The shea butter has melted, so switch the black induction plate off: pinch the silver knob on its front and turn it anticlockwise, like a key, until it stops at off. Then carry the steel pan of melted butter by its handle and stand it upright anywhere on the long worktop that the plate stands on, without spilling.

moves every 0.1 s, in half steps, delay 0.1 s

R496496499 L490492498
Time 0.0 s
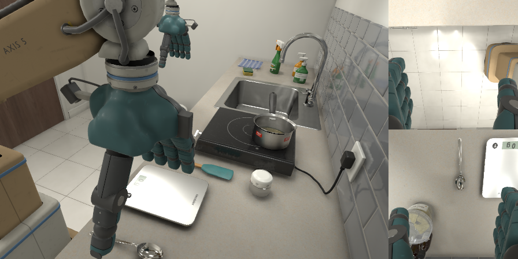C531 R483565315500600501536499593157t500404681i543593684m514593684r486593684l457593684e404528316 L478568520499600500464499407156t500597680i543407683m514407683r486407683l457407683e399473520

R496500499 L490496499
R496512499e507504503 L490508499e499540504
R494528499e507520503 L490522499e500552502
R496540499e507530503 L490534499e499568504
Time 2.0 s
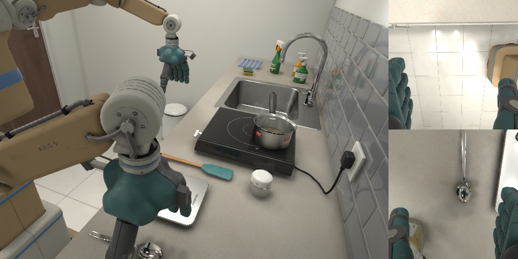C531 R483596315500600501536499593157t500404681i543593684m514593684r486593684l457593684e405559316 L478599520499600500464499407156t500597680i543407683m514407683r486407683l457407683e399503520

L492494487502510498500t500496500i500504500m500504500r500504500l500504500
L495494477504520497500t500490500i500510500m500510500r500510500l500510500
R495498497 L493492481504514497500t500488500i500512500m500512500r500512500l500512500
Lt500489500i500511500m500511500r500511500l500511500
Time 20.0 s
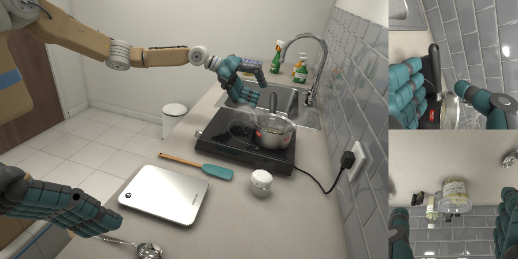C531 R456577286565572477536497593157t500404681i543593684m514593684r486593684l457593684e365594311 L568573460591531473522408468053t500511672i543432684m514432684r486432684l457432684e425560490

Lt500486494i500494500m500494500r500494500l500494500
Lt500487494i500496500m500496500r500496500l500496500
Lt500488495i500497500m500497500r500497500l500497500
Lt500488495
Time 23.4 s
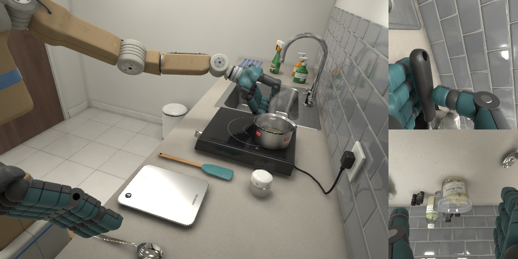C531 R456577286565572477536497593157t500404681i543593684m514593684r486593684l457593684e365594311 L588579453591531473522408468024t500480656i543430685m514430685r486430685l457430685e443555468

Li500512502m500512502r500512502l500512502
Li500512501m500512501r500512501l500512501
Li500512501m500512501r500512501l500512501
Li500512500m500512500r500512500l500512500
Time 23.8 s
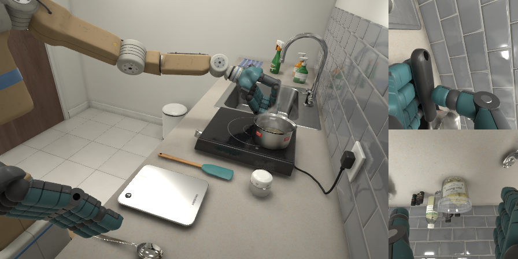C531 R456577286565572477536497593157t500404681i543593684m514593684r486593684l457593684e365594311 L588580454591531473522408468013t500480657i543441686m514441686r486441686l457441686e443555468

Lt500499500i500512500m500512500r500512500l500512500
Lt500497499i500512500m500512500r500512500l500512500
Lt500495498i500512500m500512500r500512500l500512500
Lt500493495i500512499m500512499r500512499l500512499
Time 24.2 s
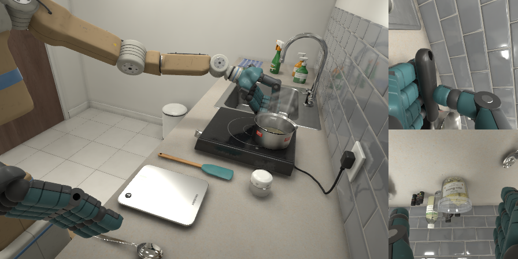C531 R456577286565572477536497593157t500404681i543593684m514593684r486593684l457593684e365594311 L588580453591531473522408467009t500482658i543447686m514447686r486447686l457447686e443555468

Lt500490493i500512499m500512499r500512499l500512499
Li500512499m500512499r500512499l500512499
hold
L492486497
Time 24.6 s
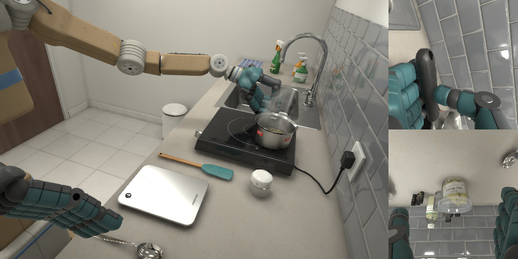C531 R456577286565572477536497593157t500404681i543593684m514593684r486593684l457593684e365594311 L588580453591531473521408467009t500482659i543448686m514448686r486448686l457448686e443555468

L492478497
L492470499
L492464497t500496496
L492460497t500493493
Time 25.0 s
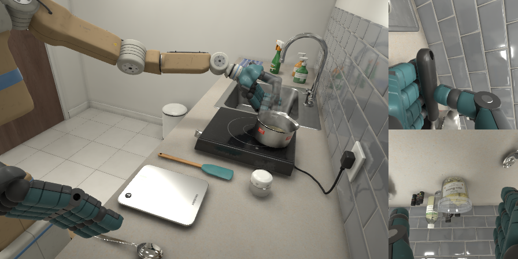C531 R456577286565572477536497593157t500404681i543593684m514593684r486593684l457593684e365594311 L588576453591531473521408466009t500483659i543448686m514448686r486448686l457448686e443555469

L492458497t500491490
L492462497494500501500t500488487
L492472497t500488487
L493482497
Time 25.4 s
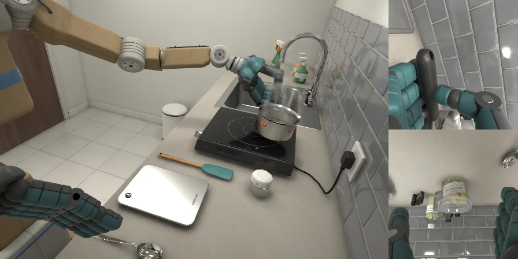C531 R456577286565572477536497593157t500404681i543593684m514593684r486593684l457593684e365594311 L587570453591531473522408467009t500482658i543448686m514448686r486448686l457448686e443553471

L493488497
hold
L492492497494500503500
hold
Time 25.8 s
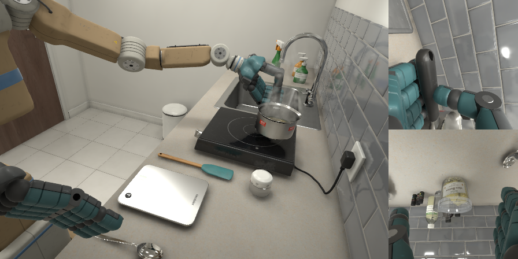C531 R456577286565572477536497593157t500404681i543593684m514593684r486593684l457593684e365594311 L588570453591531473522408468008t500482657i543448686m514448686r486448686l457448686e443553471

hold
L488492486
L484492472496502501500
L478494459496504501500
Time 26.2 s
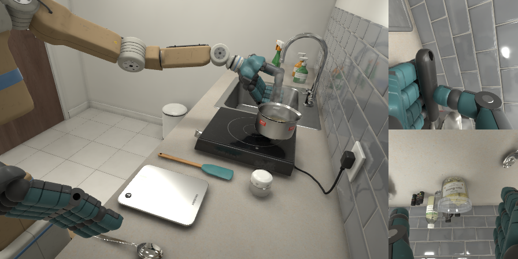C531 R456577286565572477536497593157t500404681i543593684m514593684r486593684l457593684e365594311 L587569451591531472522408468008t500482657i543448686m514448686r486448686l457448686e442554471

L474492447496504501500
L472492431496506503500
L468492422496508503500
L465494412496508501500
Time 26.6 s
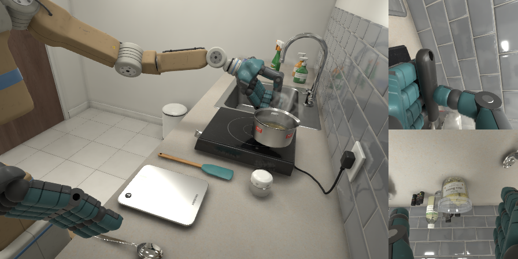C531 R456577286565572477536497593157t500404681i543593684m514593684r486593684l457593684e365594311 L582569437590531468520408467008t500482657i543448686m514448686r486448686l457448686e440560469

L464496410496510501500
L464494408496510503500
L464494408496510503500
L464496408496510501500
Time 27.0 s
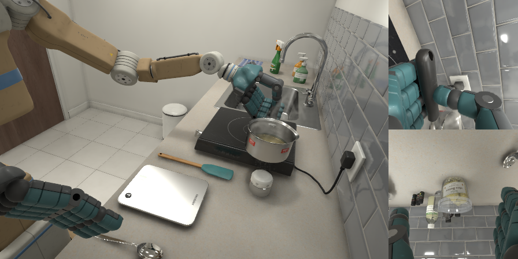C531 R456577286565572477536497593157t500404681i543593684m514593684r486593684l457593684e365594312 L575570417587531463518408466008t500482657i543448686m514448686r486448686l457448686e437566464

L464494410496510501500
L464494408496510503500
L464494408496510503500
L464494408496510503500
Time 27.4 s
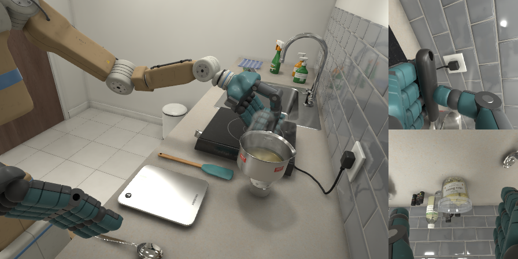C531 R456577286565572477537497593157t500404681i543593684m514593684r486593684l457593684e365594312 L567570395584531456515408464008t500482657i543448686m514448686r486448686l457448686e436572455

L465494410496510503500
L465494410494510503500
L464496408496510503500
L464494408496510503500
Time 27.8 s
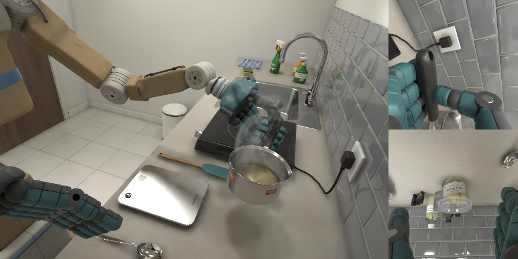C531 R456577286565572477537497593157t500404681i543593684m514593684r486593684l457593684e365594312 L560570375581531451513408463008t500482657i543448686m514448686r486448686l457448686e434576443

L464494408496510503500
L464494410496510503500
L464496410496510503500
L464496408496508503500
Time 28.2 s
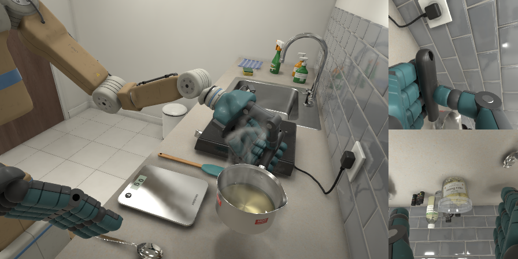C531 R456577286565572477537497593157t500404681i543593684m514593684r486593684l457593684e365594312 L554570357578531446511408463008t500482657i543448686m514448686r486448686l457448686e432578430

L464500410496508503500
L466520420496508503500
L472546435497508505500
L480566460
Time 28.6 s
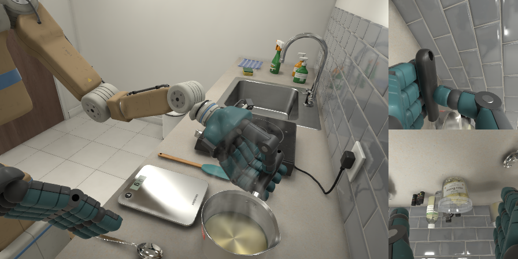C531 R456577286565572477537497593157t500404681i543593684m514593684r486593684l457593684e365594312 L548576340575531442509408463008t500482657i543448686m514448686r486448686l457448686e428580419

L487574482496504503500
L492570497
L494554503
L497536505
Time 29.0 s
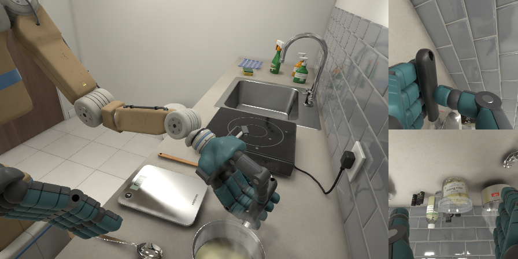C531 R456577286565572477536497593157t500404681i543593684m514593684r486593684l457593684e365594312 L547592337574530440508407463008t500482657i543448686m514448686r486448686l457448686e425582417

L497526505
L496516503
L496508503
L496504501
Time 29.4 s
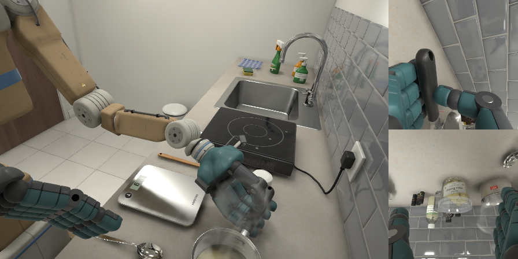C531 R456577286565572477536497593157t500404681i543593684m514593684r486593684l457593684e365594312 L547597337574530440508407463008t500482657i543448686m514448686r486448686l457448686e424583417

L496502501499498504500
hold
Lt500495499
L496500501t500492498
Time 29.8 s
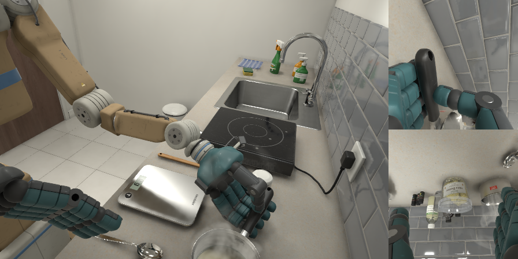C531 R456577286565572477536497593157t500404681i543593684m514593684r486593684l457593684e365594312 L547597337574531441509407463008t500482657i543448686m514448686r486448686l457448686e424583417

Lt500493500
Lt500504507i500489500m500489500r500489500l500489500
Lt500515512i500488500m500488500r500488500l500488500
L496500501i500488499m500488499r500488499l500488499
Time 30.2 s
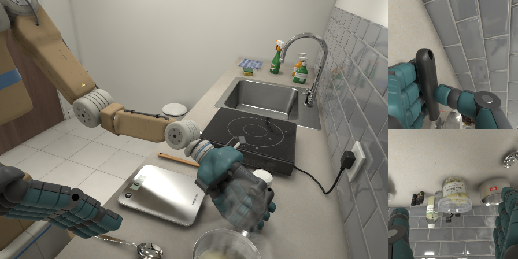C531 R456577286565572477536497593157t500404681i543593684m514593684r486593684l457593684e365594312 L546597337574531440510407464017t500485663i543442686m514442686r486442686l457442686e424583417

L498500500504500497500t500516511i500488499m500488499r500488499l500488499
Lt500517510i500490499m500490499r500490499l500490499
Lt500517509i500493500m500493500r500493500l500493500
Lt500506503i500495499m500495499r500495499l500495499
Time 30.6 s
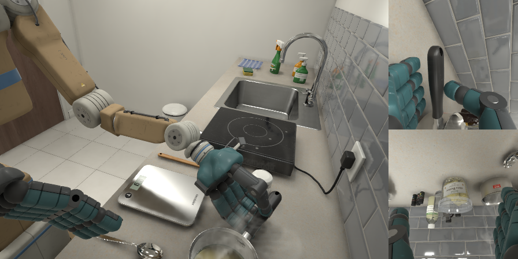C531 R456577286565572477536497593157t500404681i543593684m514593684r486593684l457593684e365594312 L547598337574531441509408462046t500503674i543430685m514430685r486430685l457430685e424583416

Lt500497499
Lt500492496i500498498m500498498r500498498l500498498
hold
hold
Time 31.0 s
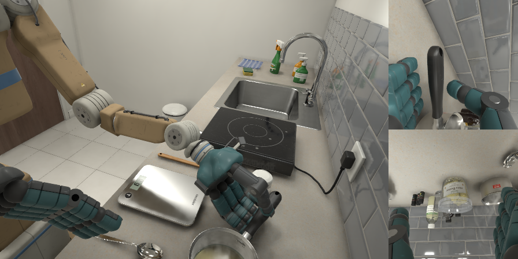C531 R456577286565572477536497593157t500404681i543593684m514593684r486593684l457593684e365594312 L547598337574531441509408462047t500501673i543428684m514428684r486428684l457428684e424583416

hold
Lt500498499
Lt500498499
hold
